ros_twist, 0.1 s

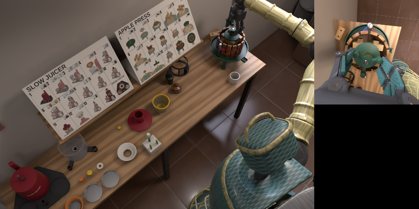R 820 -534 1031, 1 1 -100, -100 3 -1, 70. Base. Camera -47 446 2323, 45 -22 -87, -52 -85 -5

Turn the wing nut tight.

twist: {linear: {x: 0.000, y: 0.000, z: 0.000}, angular: {x: 0.07, y: 0.00, z: -1.89}}
gripper: {position: 0.054}
cmd_vel: {linear: {x: 0.000, y: 0.000}, angular: {z: 0.00}}
